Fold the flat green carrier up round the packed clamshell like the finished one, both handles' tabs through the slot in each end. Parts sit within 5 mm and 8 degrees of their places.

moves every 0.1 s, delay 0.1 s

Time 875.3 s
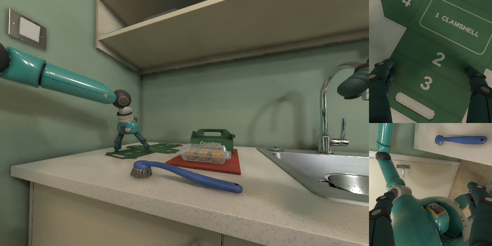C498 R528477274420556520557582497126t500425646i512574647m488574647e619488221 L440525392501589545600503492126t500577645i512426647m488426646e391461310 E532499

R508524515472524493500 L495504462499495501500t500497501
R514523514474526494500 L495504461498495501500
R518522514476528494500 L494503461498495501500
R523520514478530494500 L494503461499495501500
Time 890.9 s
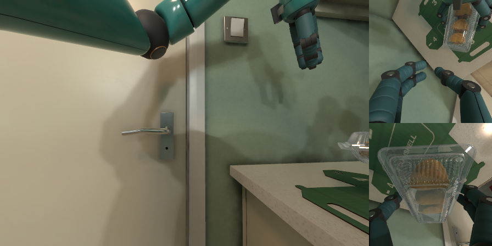C498 R588508290476593527425500434093t500443646i512551646m488554647e625469205 L567463314543587524441547434014t500516645i512485646m488485646e480448320 E532499

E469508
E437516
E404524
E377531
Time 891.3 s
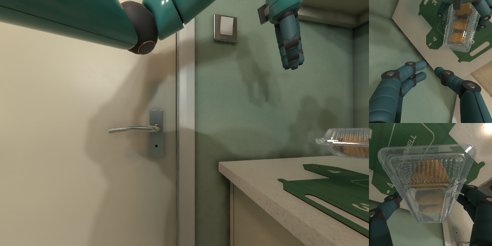C500 R580508299473593524433500426093t500443646i512551646m488554647e626469218 L557463321540587528448547428014t500516645i512485646m488485646e470447317 E525500

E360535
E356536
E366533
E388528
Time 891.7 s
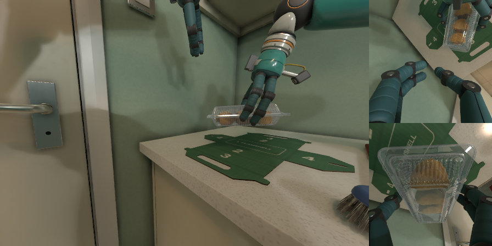C508 R530504330465593506482500402093t500443646i512551646m488554647e612465286 L499459336519587545494547412014t500516645i512485646m488485646e427444287 E493508

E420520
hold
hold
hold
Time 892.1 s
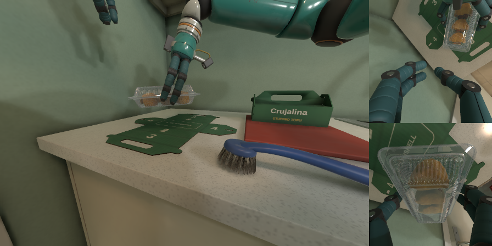C514 R487502333465593492522500402093t500443646i512551646m488554647e580463325 L456457327500587549529547416014t500516645i512485646m488485646e409442253 E470514

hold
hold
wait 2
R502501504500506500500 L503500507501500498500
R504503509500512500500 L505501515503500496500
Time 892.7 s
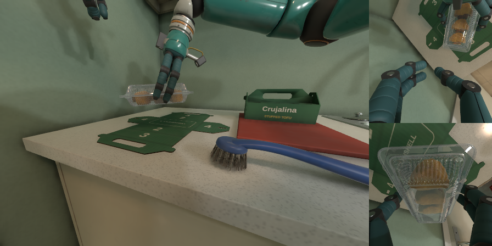C514 R485502333465593491524500403093t500443646i512551646m488554647e577463327 L453457326499587549531547417014t500516645i512485646m488485646e408442251 E469514

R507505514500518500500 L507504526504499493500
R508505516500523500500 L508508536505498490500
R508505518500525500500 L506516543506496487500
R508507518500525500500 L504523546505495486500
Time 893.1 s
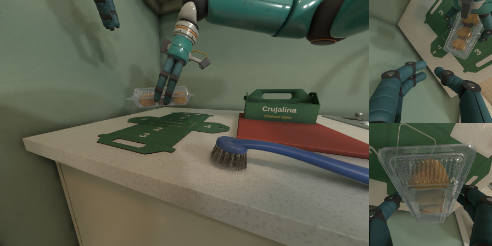C514 R487504338464593500499500400093t500443646i512551646m488554647e581462325 L456458337507585553537547420014t500516645i512485646m488485646e412445255 E469514

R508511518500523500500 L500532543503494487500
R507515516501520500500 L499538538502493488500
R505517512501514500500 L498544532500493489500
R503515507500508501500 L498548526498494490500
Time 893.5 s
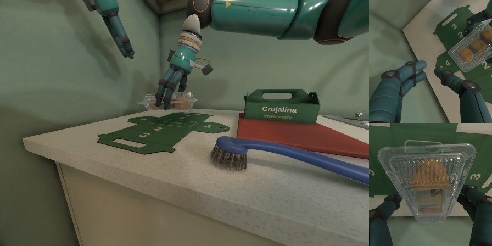C514 R491508346467593512465500406093t500443646i512551646m488554647e583463325 L457471355518580558553542426014t500516645i512485646m488485646e417455260 E469514

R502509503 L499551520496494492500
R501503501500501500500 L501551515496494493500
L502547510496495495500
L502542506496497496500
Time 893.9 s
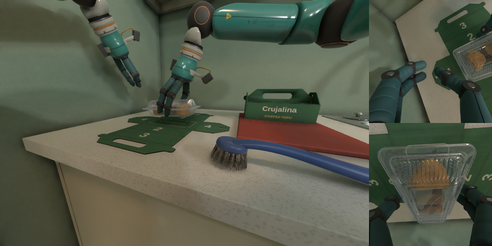C514 R492513348467593515458500409093t500443646i512551646m488554647e584464324 L457492365523580555564530429014t500516645i512485646m488485646e422466264 E469514

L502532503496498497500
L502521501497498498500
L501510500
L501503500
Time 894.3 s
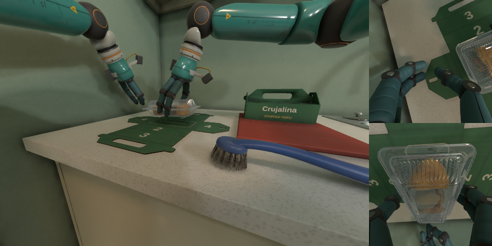C514 R492513348467593515458500409093t500443646i512551646m488554647e584464324 L458507367525582551568523430014t500516645i512485646m488485646e426472265 E469514

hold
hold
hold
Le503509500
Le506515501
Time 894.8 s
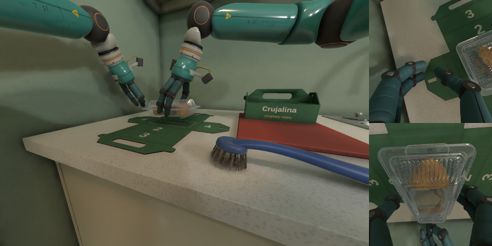C514 R492513348467593515459500409093t500443646i512551646m488554647e584464324 L458508367525582551568523430014t500516645i512485646m488485646e426472265 E469514

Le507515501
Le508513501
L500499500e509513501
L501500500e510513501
